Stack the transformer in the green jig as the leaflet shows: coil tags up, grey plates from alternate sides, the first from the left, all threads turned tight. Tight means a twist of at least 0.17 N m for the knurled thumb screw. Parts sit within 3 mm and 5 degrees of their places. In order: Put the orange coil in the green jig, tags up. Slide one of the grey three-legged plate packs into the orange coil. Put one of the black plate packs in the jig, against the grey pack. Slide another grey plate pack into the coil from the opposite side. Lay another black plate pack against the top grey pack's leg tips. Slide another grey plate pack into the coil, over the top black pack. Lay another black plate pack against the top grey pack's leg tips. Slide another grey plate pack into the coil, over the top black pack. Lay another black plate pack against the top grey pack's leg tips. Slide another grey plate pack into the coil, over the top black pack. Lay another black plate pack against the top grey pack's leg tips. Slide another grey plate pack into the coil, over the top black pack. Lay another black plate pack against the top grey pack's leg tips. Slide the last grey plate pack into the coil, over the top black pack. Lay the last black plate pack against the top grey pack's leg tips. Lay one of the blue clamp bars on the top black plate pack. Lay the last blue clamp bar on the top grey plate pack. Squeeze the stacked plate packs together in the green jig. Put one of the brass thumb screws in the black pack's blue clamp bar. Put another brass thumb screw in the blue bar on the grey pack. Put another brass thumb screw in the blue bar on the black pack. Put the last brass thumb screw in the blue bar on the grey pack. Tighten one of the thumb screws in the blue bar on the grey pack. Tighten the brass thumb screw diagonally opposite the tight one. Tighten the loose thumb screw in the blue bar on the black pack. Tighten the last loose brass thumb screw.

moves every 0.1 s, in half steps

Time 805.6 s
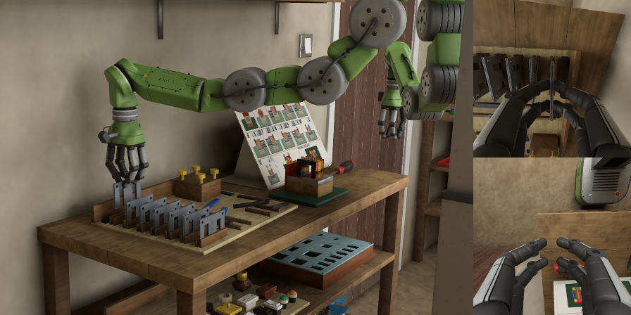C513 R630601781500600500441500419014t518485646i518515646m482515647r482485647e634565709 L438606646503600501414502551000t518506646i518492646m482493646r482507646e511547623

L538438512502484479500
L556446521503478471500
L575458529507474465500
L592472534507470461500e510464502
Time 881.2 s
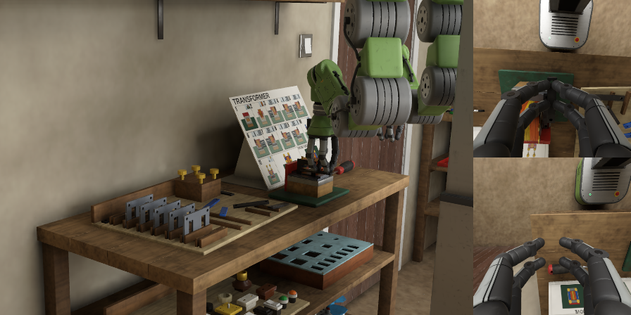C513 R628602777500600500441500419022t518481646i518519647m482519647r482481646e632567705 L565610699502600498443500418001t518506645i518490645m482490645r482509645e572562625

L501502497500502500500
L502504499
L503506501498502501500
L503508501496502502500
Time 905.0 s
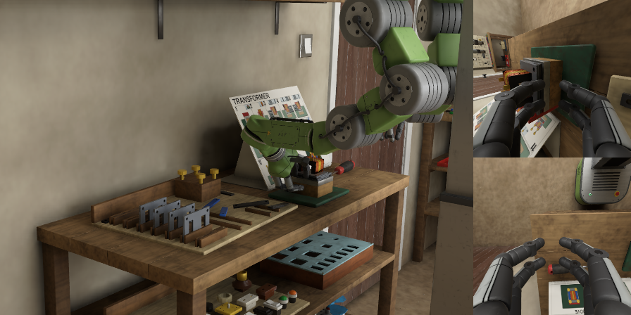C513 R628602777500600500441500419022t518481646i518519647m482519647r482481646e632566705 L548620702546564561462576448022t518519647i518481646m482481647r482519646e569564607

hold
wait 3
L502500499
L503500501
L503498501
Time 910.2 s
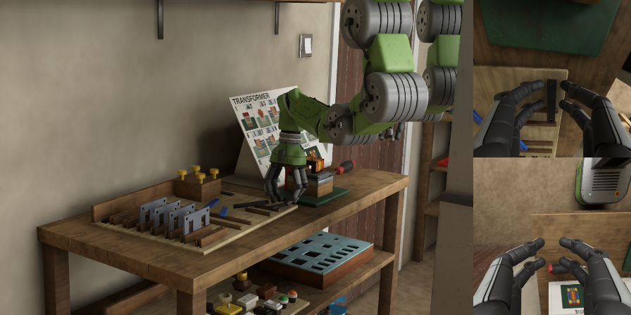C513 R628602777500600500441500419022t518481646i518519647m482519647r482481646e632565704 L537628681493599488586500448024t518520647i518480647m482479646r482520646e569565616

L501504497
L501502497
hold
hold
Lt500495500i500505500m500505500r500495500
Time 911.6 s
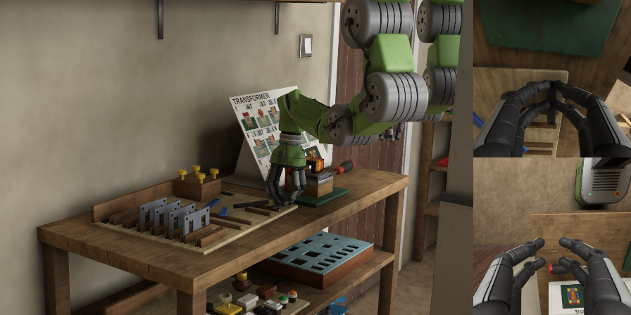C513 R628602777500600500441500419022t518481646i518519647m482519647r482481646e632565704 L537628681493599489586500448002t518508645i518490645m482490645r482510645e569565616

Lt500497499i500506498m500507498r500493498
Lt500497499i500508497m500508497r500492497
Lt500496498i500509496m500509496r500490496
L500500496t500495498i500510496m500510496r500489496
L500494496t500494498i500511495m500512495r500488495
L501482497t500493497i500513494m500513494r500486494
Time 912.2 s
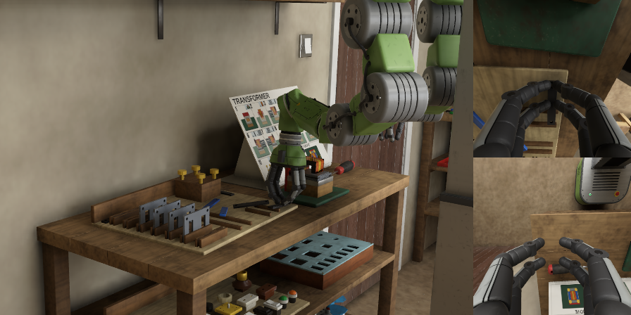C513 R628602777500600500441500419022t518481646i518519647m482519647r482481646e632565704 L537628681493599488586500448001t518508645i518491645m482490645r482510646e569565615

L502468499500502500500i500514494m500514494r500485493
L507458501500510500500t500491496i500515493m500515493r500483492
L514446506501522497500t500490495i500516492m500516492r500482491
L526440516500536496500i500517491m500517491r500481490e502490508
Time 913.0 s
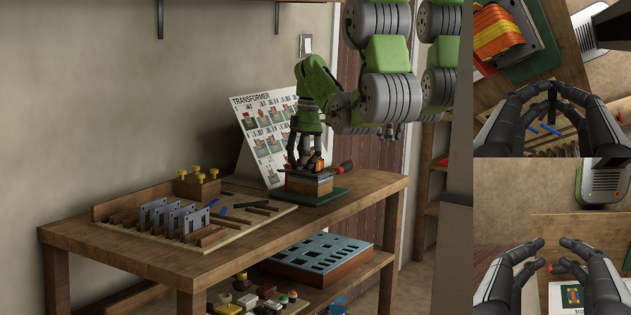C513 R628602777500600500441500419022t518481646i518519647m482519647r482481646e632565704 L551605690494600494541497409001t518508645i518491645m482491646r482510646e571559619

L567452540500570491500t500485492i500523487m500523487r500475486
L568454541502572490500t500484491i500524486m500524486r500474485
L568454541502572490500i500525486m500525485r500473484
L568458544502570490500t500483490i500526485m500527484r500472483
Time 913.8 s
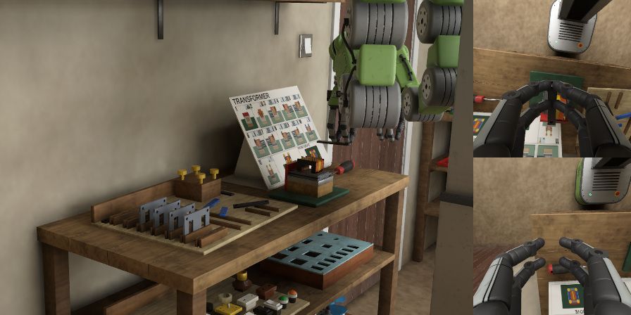C513 R628602777500600500441500419022t518481646i518519647m482519647r482481646e632565704 L580592710501600497447498415001t519508645i518491645m482491646r482510646e576551637

L519546533503520496500
L500562522504508498500
L482566509504502498500
L476558501
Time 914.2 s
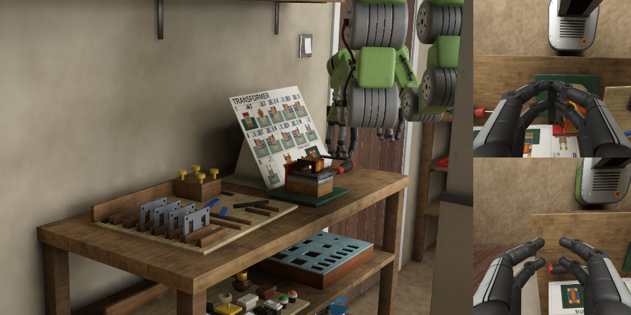C513 R628602777500600500441500419022t518481646i518519647m482519647r482481646e632565704 L579605715503600497440500420001t519508645i518491645m482491646r482510646e576557641

L480540497
L487522496
hold
hold
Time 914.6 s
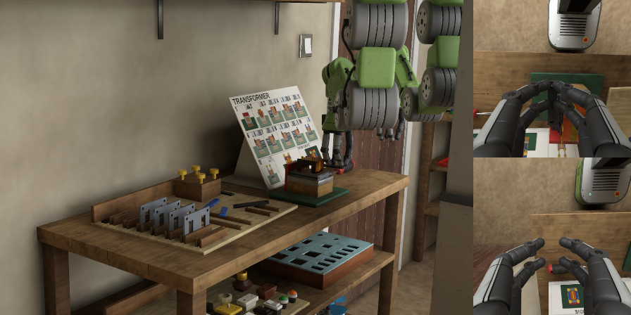C513 R628602777500600500441500419022t518481646i518519647m482519647r482481646e632565704 L577610715503600498441500419001t519508645i518491645m482491646r482510646e575561640

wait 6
L500498496
hold
hold
hold
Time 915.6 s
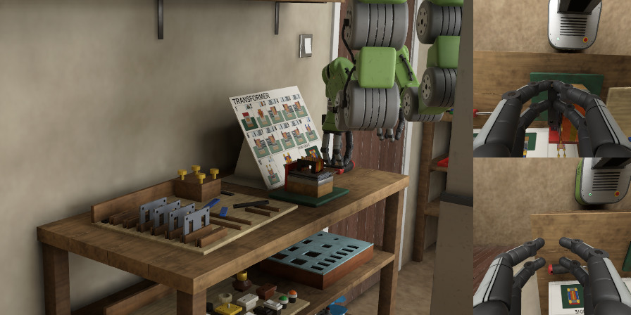C513 R628602777500600500441500419022t518481646i518519647m482519647r482481646e632565704 L577610715503600498441500419001t519508645i518491645m482491646r482510646e575561640

L498500496498500501500
L498502496
L499504494499502503500
L499506494497502504500
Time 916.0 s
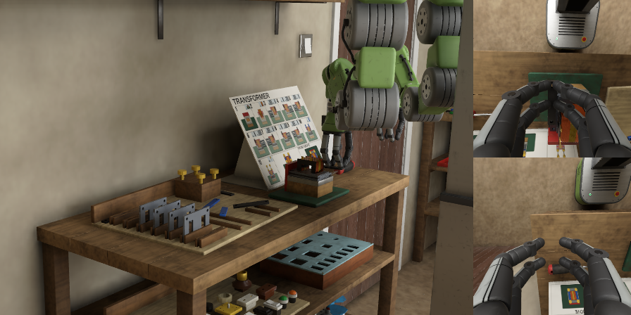C513 R628602777500600500441500419022t518481646i518519647m482519647r482481646e632565704 L577611714502600497440498420001t519508645i518491645m482491646r482510646e575561640

L499508494
L497508495498502501500
L497506495
hold
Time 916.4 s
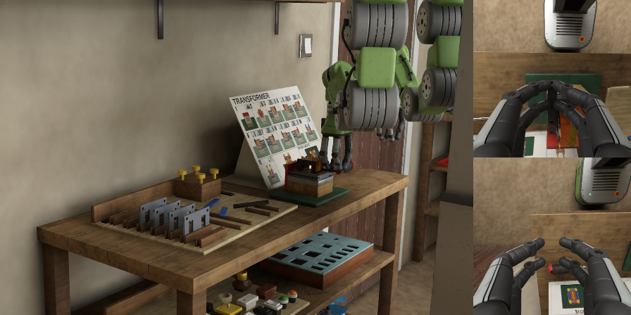C513 R628602777500600500441500419022t518481646i518519647m482519647r482481646e632565704 L576612714501600495440497420001t519508645i518491645m482491646r482510646e575561640

L501500497
hold
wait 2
Lt500484491i500524486m500525485r500473484
Lt500494496i500512493m500512493r500486492
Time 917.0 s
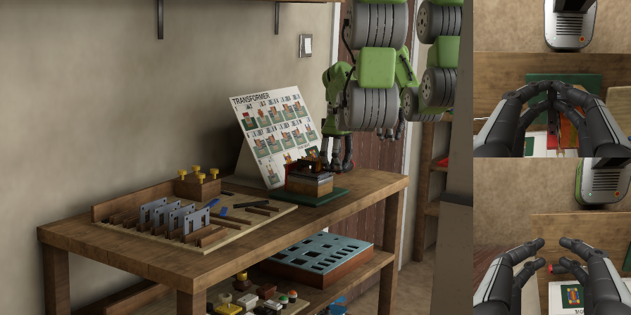C513 R628602777500600500441500419022t518481646i518519647m482519647r482481646e632565704 L576612714501600495440497420001t518508645i518491645m482491645r482510646e575561640

Lt500506501i500497500m500497500r500501499
Lt500510501i500492501m500492501r500507500
Lt500511502i500490502m500490502r500508501
Lt500506501i500493502m500493501
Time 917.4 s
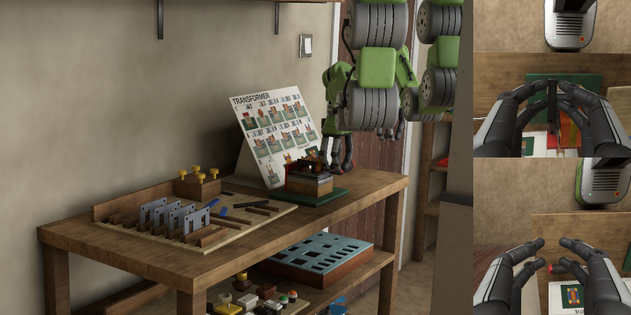C513 R628602777500600500441500419022t518481646i518519647m482519647r482481646e632565704 L576612714501600495440497420018t518518646i518484646m482483646r482516646e575561640

Lt500501501m500497501r500503501
Lt500499500
L502498495
L505498493m500501500r500499500
L513496486503500501500
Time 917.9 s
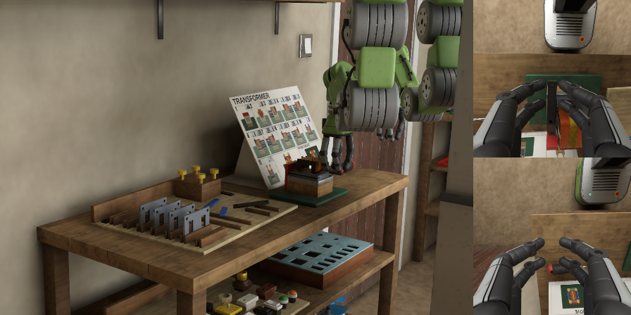C513 R628602777500600500441500419022t518481646i518519647m482519647r482481646e632565704 L577612713501600496440497420019t518517647i518482647m482482647r482518647e575561640

L523496479
L531498473504498500500
L535502468505498502500
L532506470
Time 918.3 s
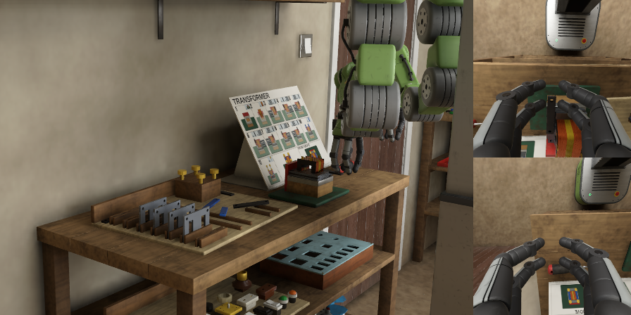C513 R628602777500600500441500419022t518481646i518519647m482519647r482481646e632565704 L584612708500600499440499420019t518517647i518482647m482482647r482517647e577563633

L525510478503500501500
L516510487
L507510492
L503506496
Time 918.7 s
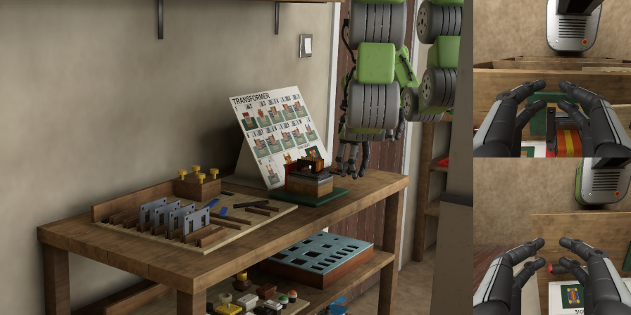C513 R628602777500600500441500419022t518481646i518519647m482519647r482481646e632565704 L587615706499600500440500420019t518517647i518482647m482483647r482517647e578565630

hold
hold
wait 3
Lt500495500i500505500m500506500r500495500
hold
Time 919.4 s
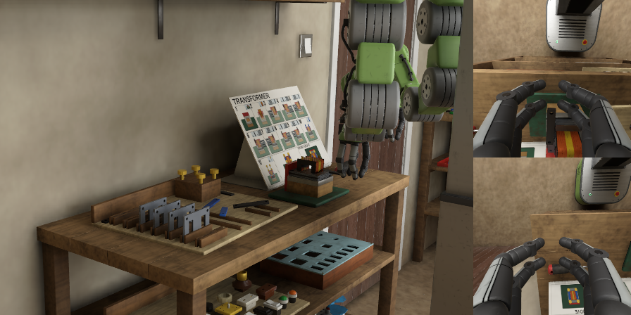C513 R628602777500600500441500419022t518481646i518519647m482519647r482481646e632565704 L587615706499600500440500420017t518516647i518483647m482484647r482516647e578565630

Lt500495500i500506500m500506500r500494500
Lt500495500i500506500m500506500r500494500
Lt500495500i500506500m500506500r500494500
Lt500495500i500506500m500506500r500494500
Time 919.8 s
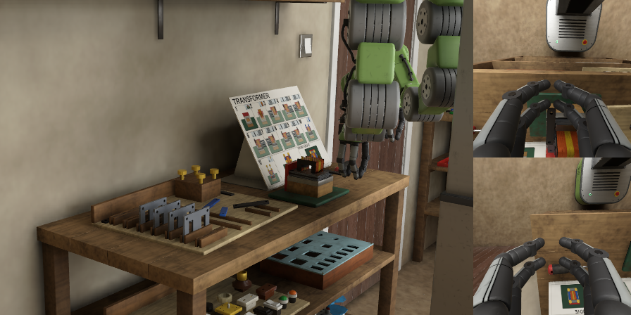C513 R628602777500600500441500419022t518481646i518519647m482519647r482481646e632565704 L587615706499600500440500420003t518509647i518490647m482491647r482509647e578565630

Lt500495500i500506500r500495500
Lt500494498i500509496m500510496r500491496
L499498498t500486493i500520489m500521489r500479489
L496498500t500492496i500512494m500513494r500487494
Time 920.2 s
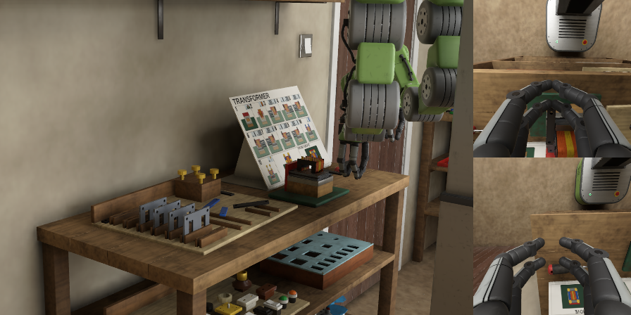C513 R628602777500600500441500419022t518481646i518519647m482519647r482481646e632565704 L587615706499600500440500420000t518505647i518494646m482495647r482506647e578565630

L494500501t500496499i500506498m500507498r500494498
L492500502502498499500t500497498i500505498m500506497
L490498503t500497498m500506497r500494497
L491498505r500494497
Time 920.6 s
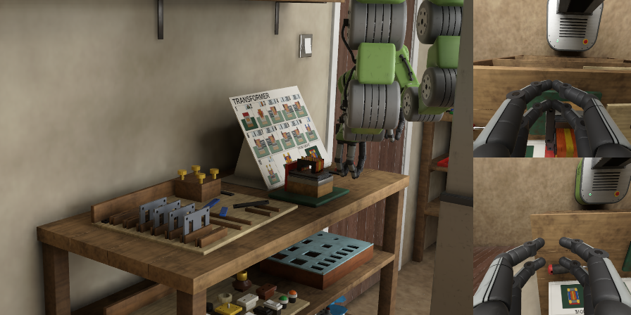C513 R628602777500600500441500419022t518481646i518519647m482519647r482481646e632565704 L585615707500600501441500419000t518506646i518494647m482494647r482506647e578565630

L493500504
L493500504m500506497
L491498505i500505497
L491498505t500497498r500495497
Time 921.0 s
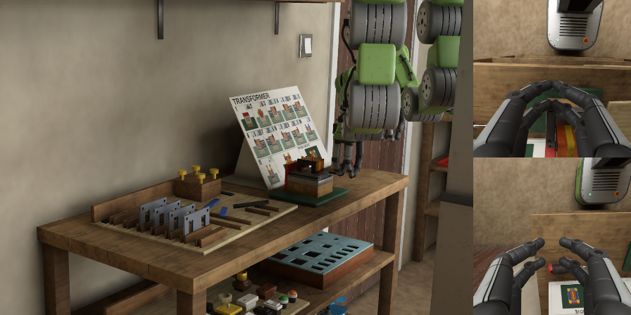C513 R628602777500600500441500419022t518481646i518519647m482519647r482481646e632565704 L583615708500600501441500419000t518506646i518494647m482494647r482506647e577565632

L491498505i500504498m500505497
L491500505
L491500505t500497499r500495498
L491498505m500505498
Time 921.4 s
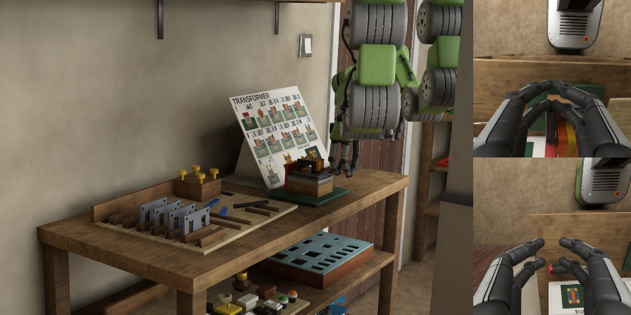C513 R628602777500600500441500419022t518481646i518519647m482519647r482481646e632565704 L581615710500600501441500419000t518507646i518494646m482494646r482506646e577565633

L491498505
L492498502
L493498504
L491498505m500505498r500496498
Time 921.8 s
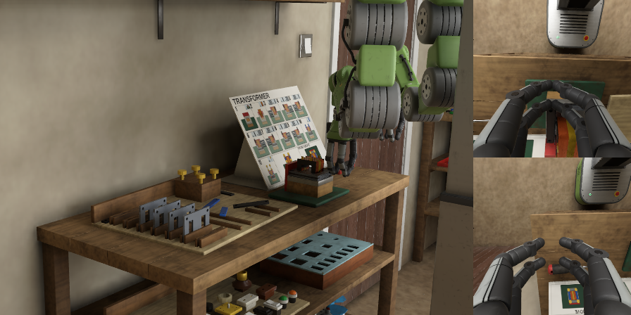C513 R628602777500600500441500419022t518481646i518519647m482519647r482481646e632565704 L579615711500600501441500419000t518507646i518494646m482494646r482506646e576564635

L493498504t500498499
L495500503
Lm500504498
hold
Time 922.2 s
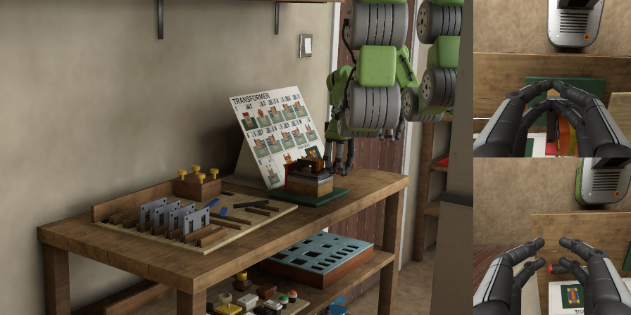C513 R628602777500600500441500419022t518481646i518519647m482519647r482481646e632565704 L578615712500600501441500419000t518507646i518494646m482494646r482506646e576564636

hold
hold
hold
R489492497500504500500t500504500i500496500m500496500r500504500 L502496495
R476486497500508500500t500504499i500493498m500493498r500506499 L508490489
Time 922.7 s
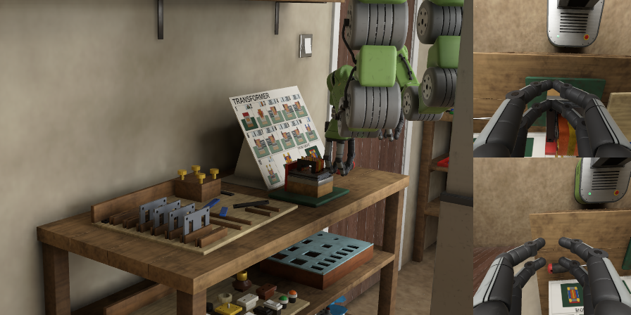C513 R627601777500600500440500420020t518482646i518518647m482518647r482481646e632565704 L578615712500600501441500419000t518507646i518494646m482494646r482506646e576564635

R454482494500512500500t500514495i500479491m500479491r500520492 L509484478
R435480491500516500500t500500501i500499500m500499500r500501500 L503480467r500497498
R418480486500520500500t500507498i500490497m500491497r500509497 L489480452
R406482479500524500500t500495503i500509504m500508504r500493504 L470480441
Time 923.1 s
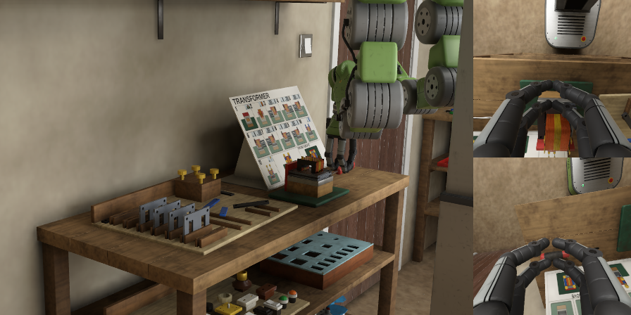C513 R610597775500600500429500430000t518491645i518506643m482507644r482492644e628560704 L577610704500600501441501419000t518507646i518494646m482494646r482507646e576564629

R400488471501524502500 L446484438i500503498
R401492465501522502500t500495502 L424486440497500499500
R405494459501520502500 L410488447
R406496454501518502500 L404488457
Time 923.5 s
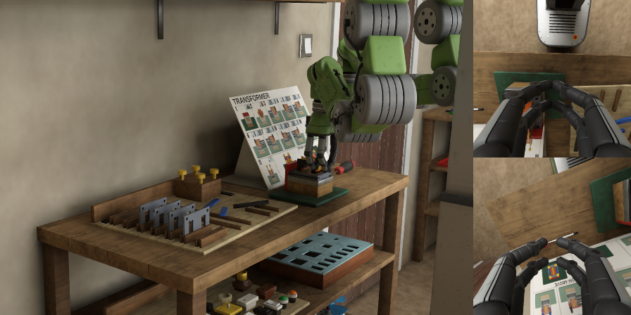C513 R588595767500600501418501442013t518486647i518514646m482514647r482486647e623556702 L560607692501600501441501419000t518507646i518494646m482494646r482507646e572564618

R410496447498518501500m500501500 L400488463i500504499
R414496443498518501500 L399488466
R418498436499518503500 L400488463
R421498430499516503500 L403490460
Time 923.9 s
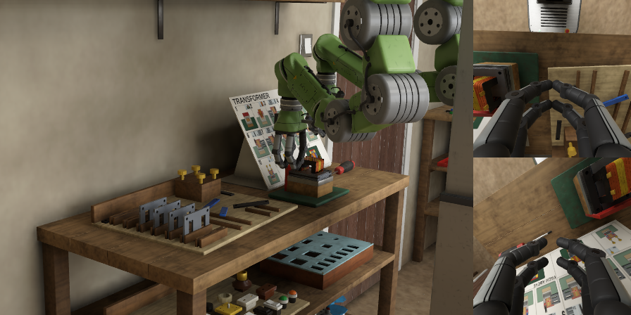C513 R569595754500600500411500454013t518485647i518515646m482515647r482486647e618553698 L538605685501600500441501419000t518507646i518494646m482494646r482507646e568563616

R425498424499516503500 L404490453
R429498422500518500500 L406492447
R434498419500518500500 L410492443
R440498414499516503500 L413492439
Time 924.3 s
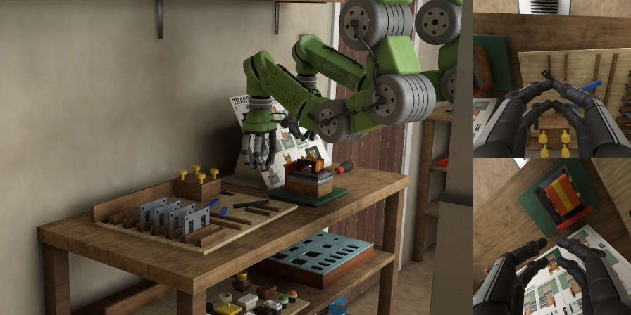C513 R554595737501600501406501466013t518485647i518515646m482515647r482486647e614552694 L518603673501600501441501419000t518507646i518494646m482494646r482507646e564563615

R445500411499516503500 L417490435
R449498409498518501500 L423492429498502501500
R453498405498518501500 L429492422
R457500403498518501500 L433492418
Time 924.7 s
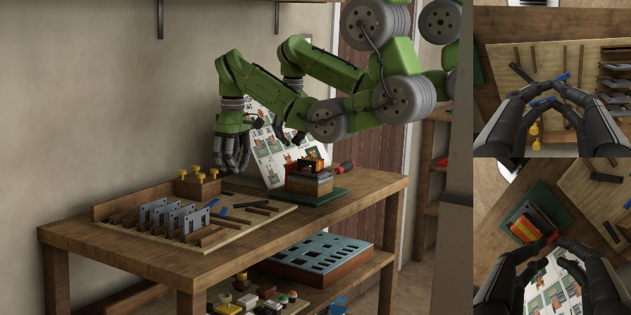C513 R542595716500600501402501480013t518485647i518515646m482515647r482486647e612552688 L501602657501600500440501420000t518507646i518494646m482494646r482507646e559562613

R465500401498520501500 L438492415e486490482
R469500399498520501500 L441492411
R473502399498522501500 L447492410
R476502400498524501500 L453494407
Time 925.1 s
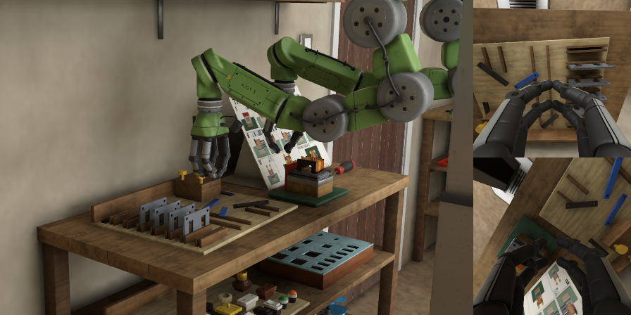C513 R535596694501600501400501496013t518485647i518515646m482515647r482486647e610551683 L488600637501600500440501420000t518507646i518494646m482494646r482507646e555560609

R473500399498524501500 L460492404
R469502401498524501500 L465492401
R462504405498526501500 L470494398
R456504406499526503500 L477494397
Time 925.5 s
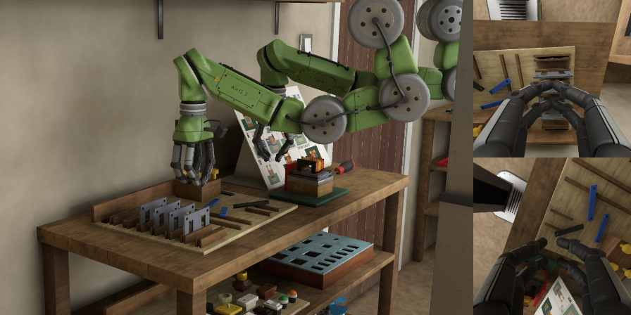C513 R527596672501600501401501516013t518485647i518515646m482515647r482486647e604548678 L480599615501600501440501420000t518507646i518494646m482494646r482507646e552560604

R449504409499526503500 L486492397
R443504415498526501500 L492494396
R438504419498526501500 L499498397
R435506421497524504500 L504500399m500503499
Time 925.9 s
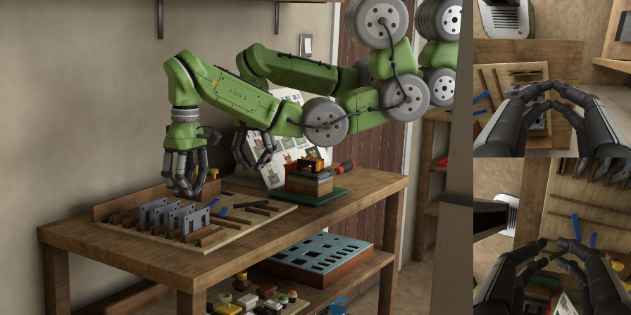C513 R514598653502600501406501535013t518485647i518515646m482515647r482485647e590544670 L478599592501600501440501420000t518507646i518494646m482494646r482507646e550561598

R432510425497524504500e428512460 L508506410e502490479
R434514428499524503500 L510510427
R441514438499520503500 L511510452
R451514449500516504500 L508508471
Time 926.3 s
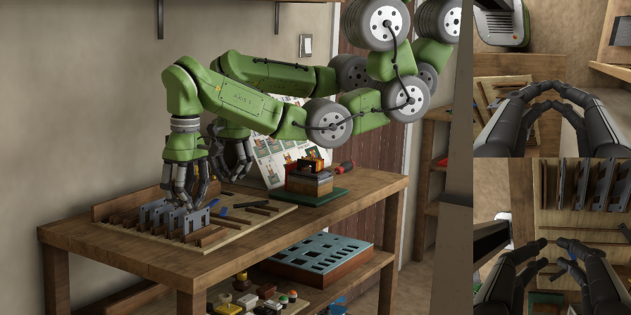C513 R500601637502600501413501550013t518485647i518515646m482515647r482485647e574541661 L479601578501600500440501420000t518507646i518494646m482494646r482507646e551560594

R467516465500512504500 L507504487
R480512479497508504500 L505500497m500503498
R492506493
Re498512501 Le497498499
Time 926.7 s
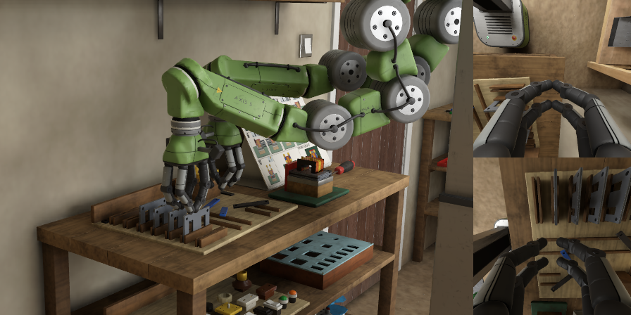C513 R496604633501600500416501554013t518485647i518515646m482515647r482485647e569539657 L480602577501600500440500420000t518507646i518494646m482494646r482507645e551561594

R502498504
hold
hold
L502498499
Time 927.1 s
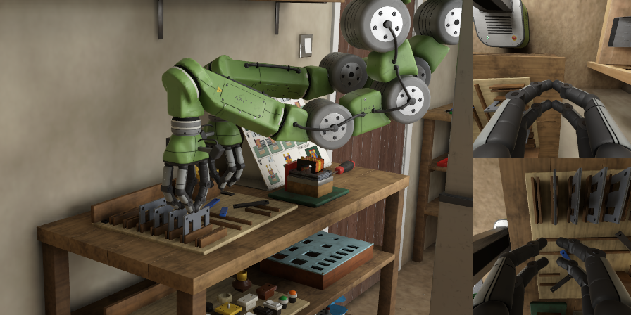C513 R496604633500600500416500554013t518485647i518515646m482515647r482485647e569540657 L480602577501600500440500420000t518507646i518494646m482494646r482507645e551561594

hold
hold
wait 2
R505498502 L504498503
L505498504
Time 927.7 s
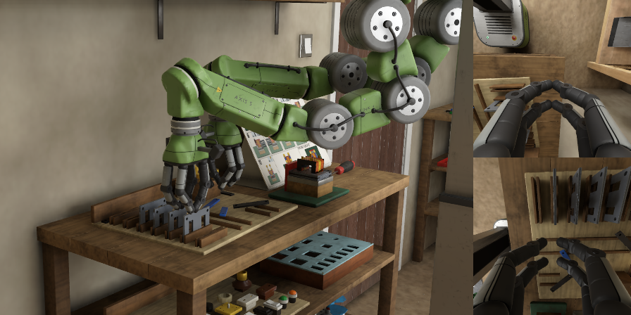C513 R496604633500600500416500554013t518485647i518515646m482515647r482485647e569540658 L480602577501600500440500420000t518507646i518494646m482494646r482507645e551561594

hold
hold
hold
B500503500
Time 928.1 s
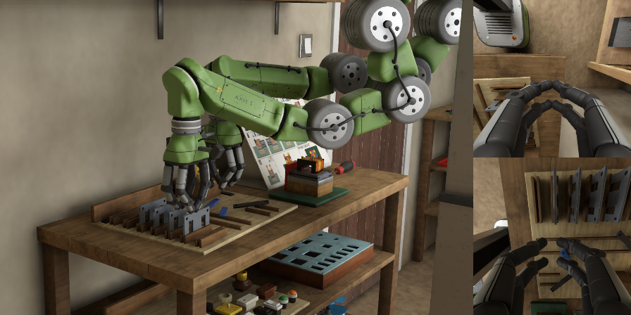C513 R496604633500600500416500554013t518485647i518515646m482515647r482485647e569541658 L480602577501600500440500420000t518507646i518494646m482494646r482507645e552561594

B500511500
B500523501
B501533501
L497504490 B501537501
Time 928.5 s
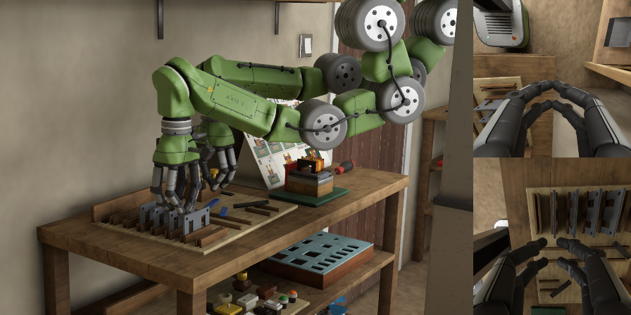C513 R490604625500600499416500554013t518485647i518515646m482515647r482485647e564540650 L474601569500600499440500420000t518507646i518494646m482494646r482507645e546561587

R496502493 B500536501
B500528501
B500515501
hold
